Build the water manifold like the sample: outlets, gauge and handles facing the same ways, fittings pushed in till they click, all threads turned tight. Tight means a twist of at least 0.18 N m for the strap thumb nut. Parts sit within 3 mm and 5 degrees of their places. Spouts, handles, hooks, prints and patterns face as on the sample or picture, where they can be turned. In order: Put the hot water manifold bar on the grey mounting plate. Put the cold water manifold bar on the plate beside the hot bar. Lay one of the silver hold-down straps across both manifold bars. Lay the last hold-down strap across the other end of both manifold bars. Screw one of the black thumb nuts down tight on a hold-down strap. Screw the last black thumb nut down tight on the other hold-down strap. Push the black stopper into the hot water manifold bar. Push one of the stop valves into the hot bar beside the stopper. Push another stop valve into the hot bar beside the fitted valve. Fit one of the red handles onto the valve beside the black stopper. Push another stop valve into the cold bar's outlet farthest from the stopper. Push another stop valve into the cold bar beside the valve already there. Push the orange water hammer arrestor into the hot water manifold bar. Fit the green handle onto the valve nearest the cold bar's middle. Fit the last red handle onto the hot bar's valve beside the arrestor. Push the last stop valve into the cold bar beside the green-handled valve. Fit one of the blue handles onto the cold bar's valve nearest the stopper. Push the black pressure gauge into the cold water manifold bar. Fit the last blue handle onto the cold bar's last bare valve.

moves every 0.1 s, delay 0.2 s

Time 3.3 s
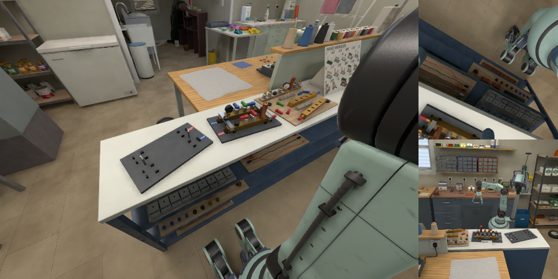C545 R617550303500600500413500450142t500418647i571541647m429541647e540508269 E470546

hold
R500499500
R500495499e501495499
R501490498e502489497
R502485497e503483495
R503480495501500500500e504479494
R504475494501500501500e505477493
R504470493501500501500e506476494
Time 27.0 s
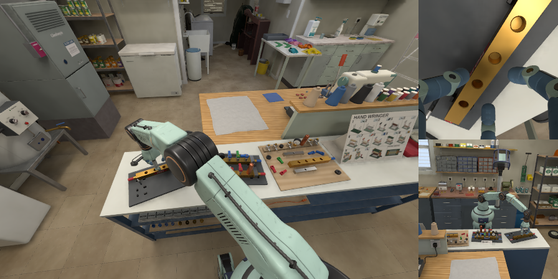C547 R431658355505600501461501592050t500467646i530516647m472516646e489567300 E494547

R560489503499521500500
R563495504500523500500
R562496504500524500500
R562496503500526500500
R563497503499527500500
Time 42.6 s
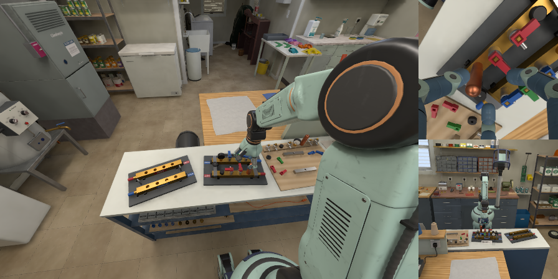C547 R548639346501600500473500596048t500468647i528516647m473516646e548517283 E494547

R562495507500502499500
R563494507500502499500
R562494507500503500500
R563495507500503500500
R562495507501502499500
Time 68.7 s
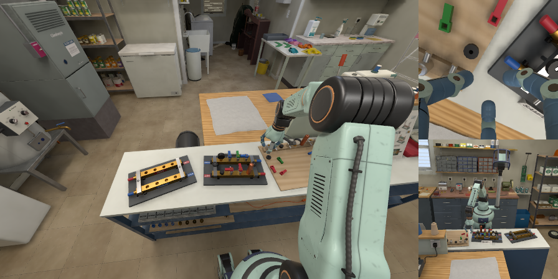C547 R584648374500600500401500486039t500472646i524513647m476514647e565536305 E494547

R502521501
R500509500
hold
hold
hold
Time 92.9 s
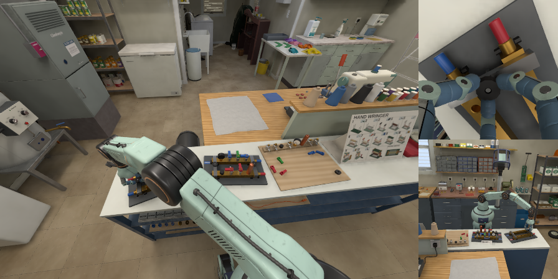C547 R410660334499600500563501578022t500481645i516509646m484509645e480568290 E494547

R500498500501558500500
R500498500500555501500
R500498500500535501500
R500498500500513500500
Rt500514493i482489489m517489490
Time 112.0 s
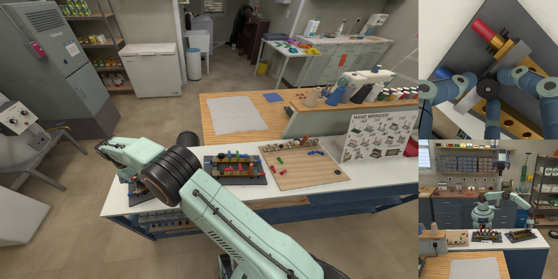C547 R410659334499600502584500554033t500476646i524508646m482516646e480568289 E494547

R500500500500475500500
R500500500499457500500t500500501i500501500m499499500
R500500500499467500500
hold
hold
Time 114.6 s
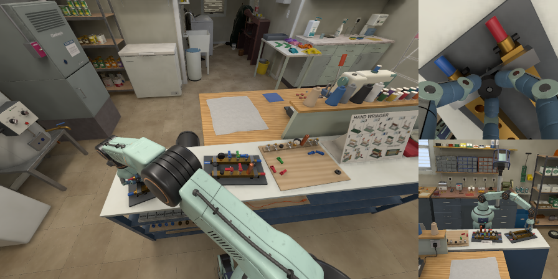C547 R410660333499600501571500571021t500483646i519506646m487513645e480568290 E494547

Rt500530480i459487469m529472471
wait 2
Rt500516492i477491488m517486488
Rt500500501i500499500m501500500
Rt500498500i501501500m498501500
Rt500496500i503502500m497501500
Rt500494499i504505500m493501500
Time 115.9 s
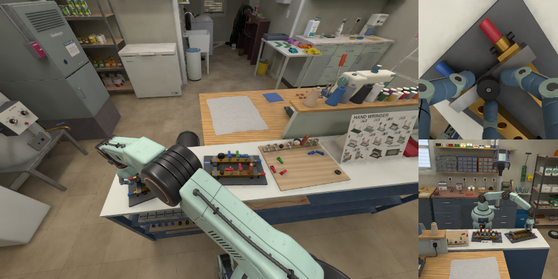C547 R410659334499600501576500565037t500473646i524511646m478515646e480568290 E494547

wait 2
R500488500
R502474500
R507463501
R516460501
R532465502
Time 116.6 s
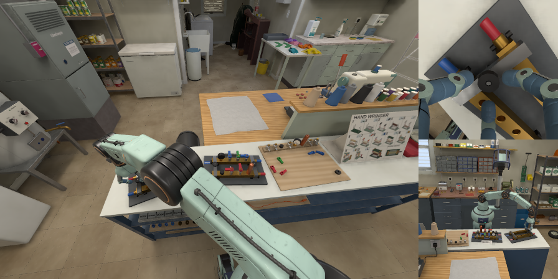C547 R410654334498600501576500565038t500473646i524513646m477514646e481565289 E494547

R548474503500499499500
R558485504
R561495504
R561499504499499499500
R562499504
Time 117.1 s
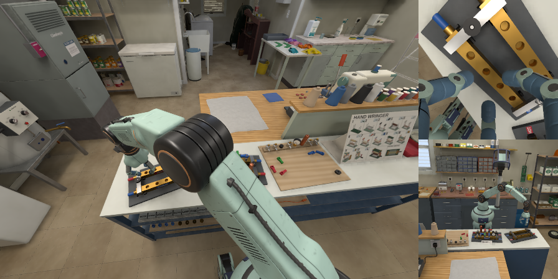C547 R430638335499600502575500566038t500473646i524513646m477514646e496543287 E494547

R562500504500499499500
R562500504500498499500
R562500504
R561500504
R561499504500499499500
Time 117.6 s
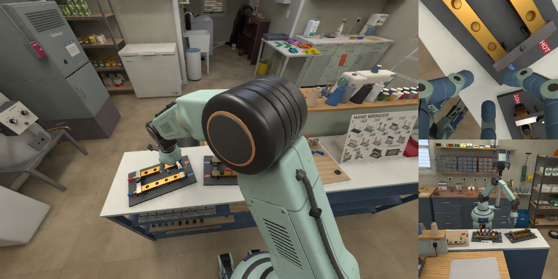C547 R464638337499600501574500567038t500473646i524513646m477514646e515527285 E494547

R561499504500498499500
R560500504
R561500504500499499500
R561500505500498499500
R562500504499498499500
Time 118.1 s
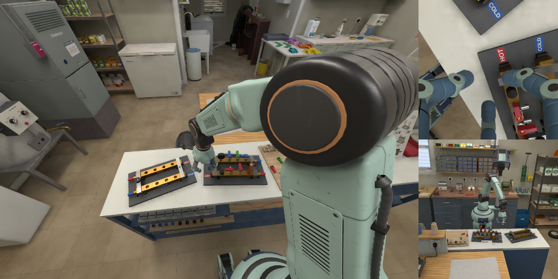C547 R497638339499600501572500569038t500473646i524513646m477514646e532519282 E494547

R561500504
R562500504500499499500
R561499505500498499500
R562500504500498499500
R562500505500498499500
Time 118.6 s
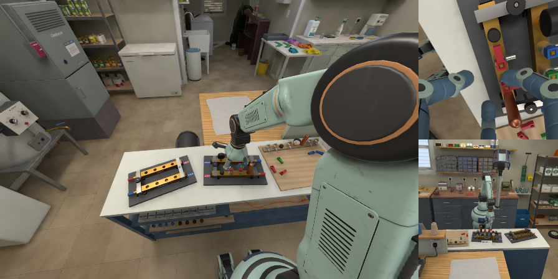C547 R531638341499600501570500571038t500473646i524513646m477514646e544515279 E494547

R562500505
R562500505500499498500
R561500504500498498500
R561500505500498499500
R562500505
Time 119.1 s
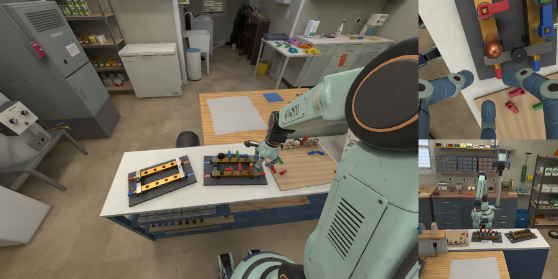C547 R565638342499600501568500573038t500473646i524513646m477514646e555516280 E494547

R562500505500499499500
R561500505500498499500
R561500505
R562500505500499499500
R562500505500498499500
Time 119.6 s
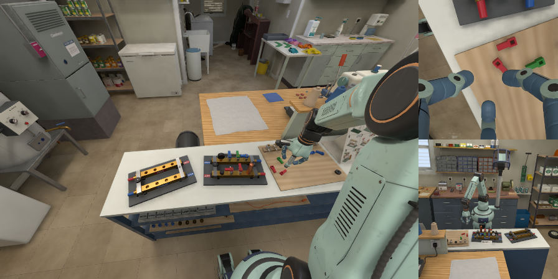C547 R598638344499600501566500575038t500473646i524513646m477514646e568520285 E494547

R562501504
R562501504500499499500
R561500504500499498500
R560500504500499499500
R561500504500499499500
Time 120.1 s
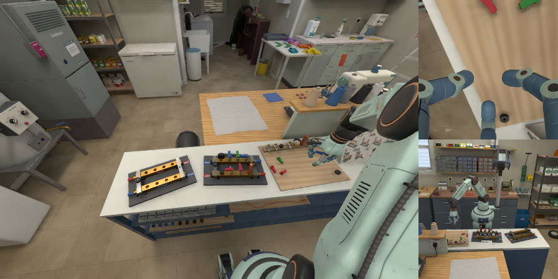C547 R632638346499600500564500577038t500473646i524513646m477514646e585529290 E494547

R562501505500499499500
R560504505500499499500
R556516504500499499500
R548528503
R531537502
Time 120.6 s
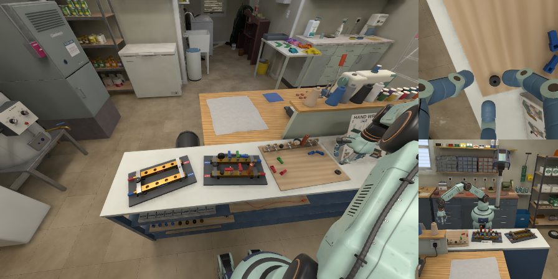C547 R665638349499600500562500578038t500473646i524513646m477514646e604547295 E494547

R516540501
R506535501
R501527501
R500515501
hold
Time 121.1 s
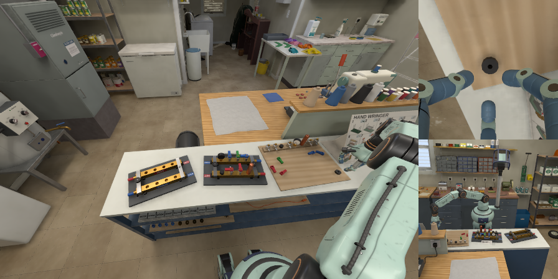C547 R681656349500600500562500579038t500473646i524513646m477514646e616567297 E494547

hold
R499500500
R499500500500499500500
R500500500
hold
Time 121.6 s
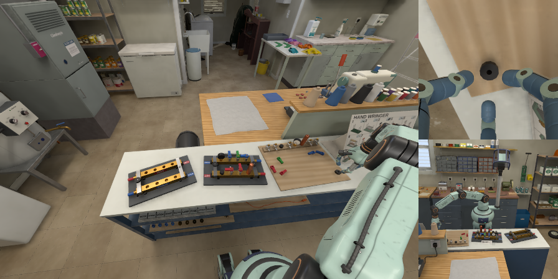C547 R681660349500600500562500579038t500473646i524513646m477514646e617569298 E494547

R500501500
R500505500
R500509501
R500511501
R500512501
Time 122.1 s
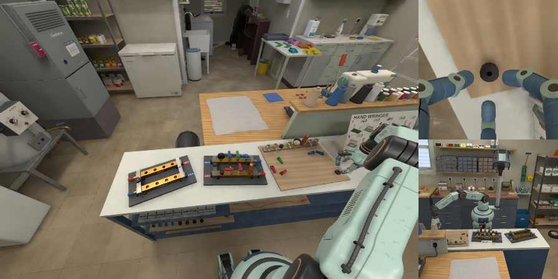C547 R681662349500600500561500579038t500473646i524513646m477514646e617570298 E494547

R500515500
R500517500
R500513500
R500509500
R500504501
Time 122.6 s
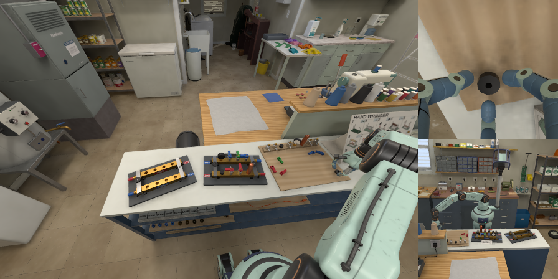C547 R681669350500600500561500579038t500473646i524513646m477514646e618574299 E494547

hold
R500500500
hold
Rt500505500i495498500m504498500
Rt500512500i490495500m509494500
Ri490495500
Rt500502499i496498499m503498499
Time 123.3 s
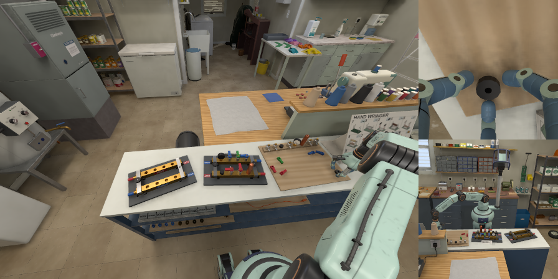C547 R681671350500600500561500579037t500474646i523513646m477513646e618575299 E494547

Rt500507496i490494494m510494495
Rt500514492i481489488m519489489
R500499500t500518491i478487486m523488486
R497489500500499500500
R491480500500497500500
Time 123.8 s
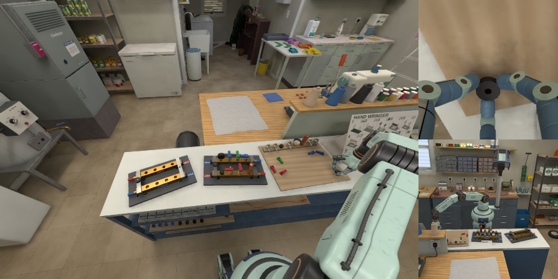C547 R681671350500600500561500579023t500481646i516509646m483509646e618575299 E494547

R476480500500491500500
R460484501500485500500m521488487
R449487501500481500500
R443487501499477500500
R440486501499474501500
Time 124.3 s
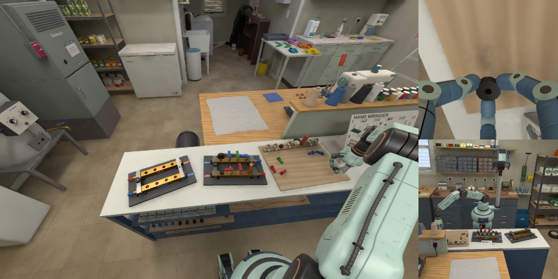C547 R671663350501600500550499587022t500481646i516509645m483509645e611562299 E494547

R440486501499472501500
R441487501500470501500
R440487501500469501500
R440487501499467500500
R440487501499466500500
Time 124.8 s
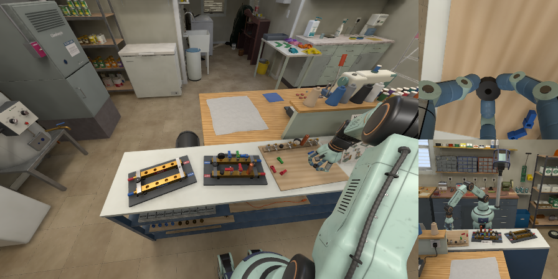C547 R639656351501600501502499600022t500481646i516509645m483509645e592541299 E494547

R440487501500466501500
R440487501500465501500
R441487501499464501500
R440487501499462501500
R440487501499462501500
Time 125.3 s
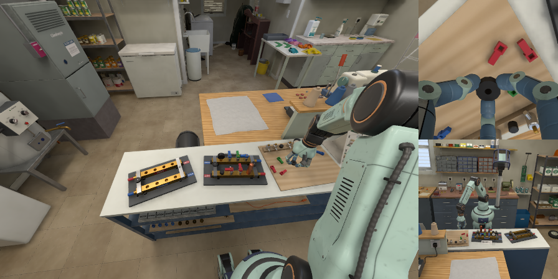C547 R606649351501600501442500582022t500481646i516509645m483509645e574528294 E494547

R440487501500462501500
R440487501500462501500
R440487501500462500500
R441487501500462500500
R440487501499462501500i480487487
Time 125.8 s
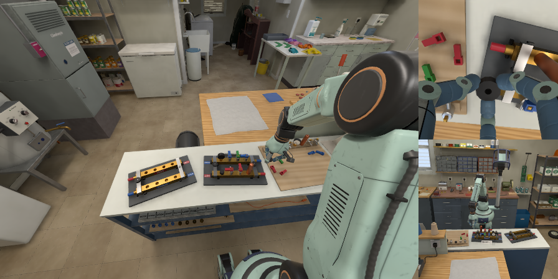C547 R573642352500600501403500522022t500481646i516509645m483509645e558521289 E494547

R440487501499462501500
R440487501500462501500
R439487502500462501500
R440487501500463501500
R440487501500464501500
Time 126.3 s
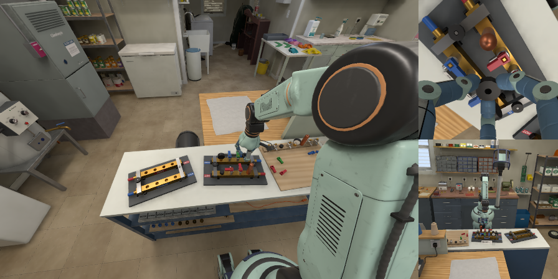C547 R540635352501600500412501452022t500481646i517509645m483509645e547518284 E494547

R440487501500465500500
R440487501499467500500
R441487501499468501500
R440488501500468501500
R440488501500470501500
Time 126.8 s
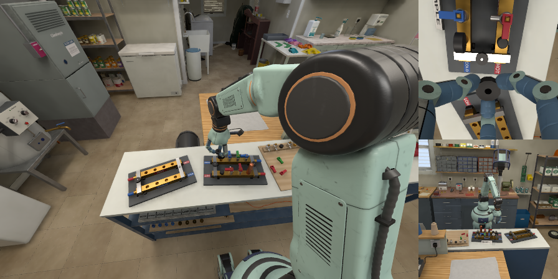C547 R507627353501600500461501408022t500481646i517509645m483509645e536520285 E494547

R440488501500471501500
R440492501500473501500
R444506501500475501500
R451523501500477501500
R469541501500483500500
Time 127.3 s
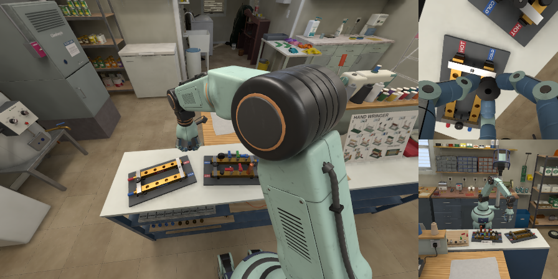C547 R475621354501600500517500401022t500481646i517509645m483509645e522527289 E494547

R486554501500489500500
R497553501500495501500
R501545500
R502537499501500501500
R501528500
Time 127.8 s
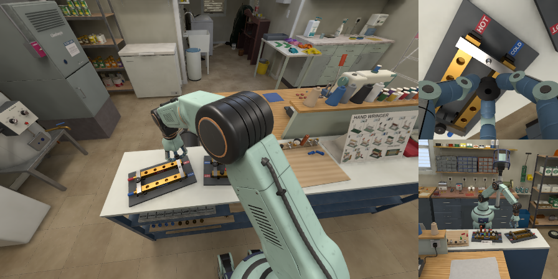C547 R460642354501600499544499410022t500481646i517509645m483509645e510540296 E494547

R500515500
R500504500
hold
hold
R500503500
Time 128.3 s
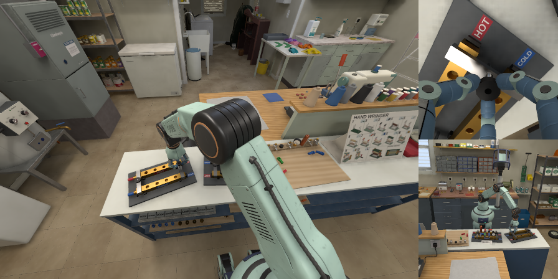C547 R460655354500600500544500410022t500481646i517509645m483509645e507544299 E494547

R500507499
R500508499
R500507500
R500507500
R500506500500504500500
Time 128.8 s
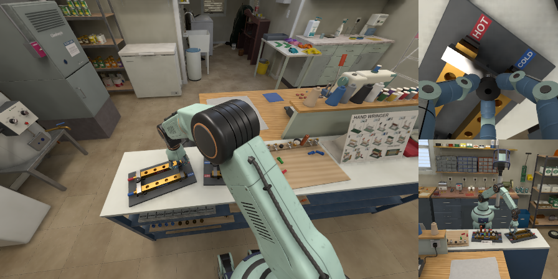C547 R460657354500600500544500410022t500481646i517509645m483509645e507545300 E494547

R500503500500525500500
R500501500500547500500
R500500500500557500500
R500500500500559500500
R500500500500558500500
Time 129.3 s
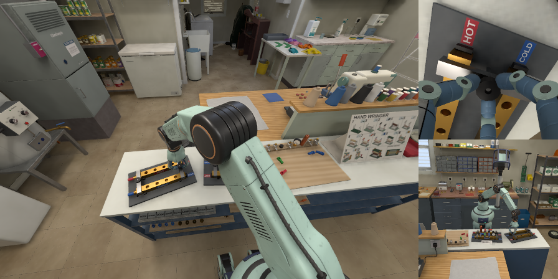C547 R460659354500600500509500400022t500481646i517508645m484509645e506546300 E494547

R500500500500559500500
R500500500500560500500
R500500500500559500500
R500500500500558500500
R500500500500558500500
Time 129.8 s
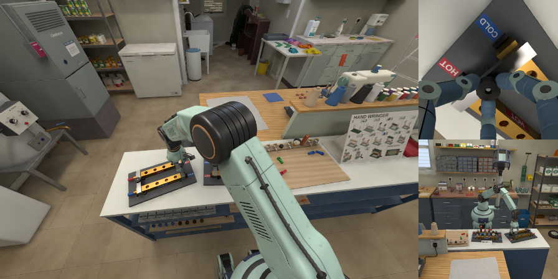C547 R460659354500600500415500447022t500481646i517508645m484510645e506547300 E494547

R501500500500559500500i479489488m520487487
R501500500500558501500
R500500500500559501500
R500500500499559500500
R500500500499559500500
